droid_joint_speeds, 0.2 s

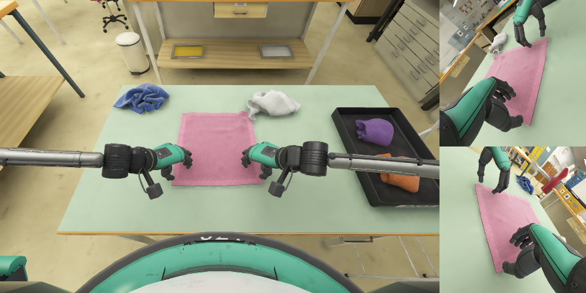R joints 64 64 -103 125 28 -34 42, 348 -111 837, 2 2 -100, 70 72 3, 44, tips 15 17 124, 21 76 126, 4 77 125, -12 77 121, -28 79 109. L joints 88 62 -129 126 20 -28 58, 344 129 837, 2 -2 -100, -70 71 -3, 45, tips 15 -17 125, 21 -76 126, 4 -77 125, -13 -77 122, -28 -78 109. Torso joints 328. Base. Head 0 54. Camera 93 0 1371, 54 0 -84, 0 -100 0

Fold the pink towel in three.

[-0.06, -0.03, 0.01, -0.02, -0.08, 0.00, 0.05, 0.54, 0.000, 0.000, 0.000, 0.000, 0.000, 0.000, 0.000, 0.000, 0.000, 0.000, 0.000, 0.000, 0.000, 0.000, 0.000, -0.09, -0.02, 0.04, -0.02, -0.09, -0.01, 0.05, 0.53, 0.000, 0.000, 0.000, 0.000, 0.000, 0.000, 0.000, 0.000, 0.000, 0.000, 0.000, 0.000, 0.000, 0.000, 0.000, 0.000, 0.000, 0.000, 0.00, 0.00, 0.00]
